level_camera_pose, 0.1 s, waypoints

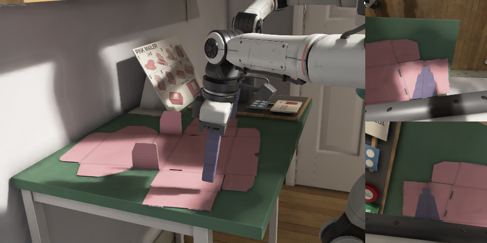R 128 357 1065, -15 99 2, -23 -2 -97, 0. L 35 358 686, -14 99 6, -23 2 -97, 0. Camera 1200, -2 33 94, 100 5 0
R532589516485599502477498403000 L509590421486599506477502403000

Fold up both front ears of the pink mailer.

R538590516489599502477499403000 L515590419489599503477501403000
